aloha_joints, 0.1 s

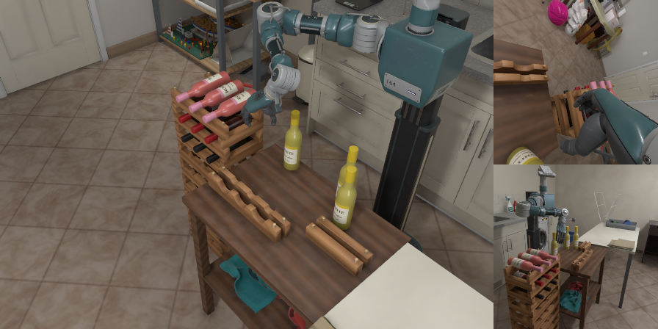R joints 86 68 -96 126 58 -105 102, 411 -299 212, -28 -7 -96, 63 -76 -13, 68, tips 17 5 124, 21 88 125, 4 88 125, -12 89 121, -28 91 109. Torso joints 730. Base. Camera 1253 636 1146, -48 -57 -67, -76 65 -1
[1.504, 1.185, -1.682, 2.208, 1.015, -1.831, 1.774, 0.71, 0.017, 0.005, 0.124, 0.021, 0.088, 0.125, 0.004, 0.088, 0.125, -0.012, 0.089, 0.121, -0.028, 0.091, 0.109, 0.730, 0.000, 0.000, 0.000]

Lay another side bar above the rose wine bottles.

[1.594, 1.045, -1.809, 2.207, 1.051, -1.758, 1.858, 0.71, 0.017, 0.005, 0.124, 0.021, 0.088, 0.125, 0.004, 0.088, 0.126, -0.012, 0.089, 0.121, -0.027, 0.091, 0.109, 0.732, 0.000, 0.000, 0.000]
